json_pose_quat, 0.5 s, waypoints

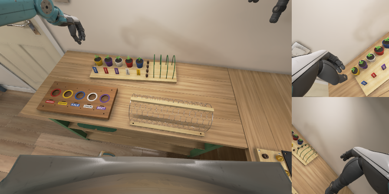R 502 -308 475, 0 0 -100, 100 0 0, 96, tips 15 -12 123, 21 106 124, 4 106 125. L 666 343 258, 0 0 -100, -100 5 0, 15, tips 15 -31 125, 24 -62 125, 6 -62 125. Base. Head 2 58. Camera 106 2 631, 53 1 -85, 3 -100 0
{"right": {"position": [0.502, -0.308, 0.475], "rotation": [0.000, 0.707, 0.707, 0.000], "gripper": 0.096, "thumb": [0.015, -0.012, 0.123], "index": [0.021, 0.106, 0.124], "middle": [0.004, 0.106, 0.125]}, "left": {"position": [0.666, 0.343, 0.258], "rotation": [0.000, 0.690, -0.723, 0.000], "gripper": 0.015, "thumb": [0.015, -0.031, 0.125], "index": [0.024, -0.062, 0.125], "middle": [0.006, -0.062, 0.125]}, "base": [0.000, 0.000, 0.000], "head": [0.027, 1.015]}

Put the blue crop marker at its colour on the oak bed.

{"right": {"position": [0.502, -0.308, 0.388]}, "left": {"position": [0.666, 0.343, 0.157], "thumb": [0.015, -0.032, 0.125], "index": [0.024, -0.062, 0.126], "middle": [0.006, -0.062, 0.126]}}
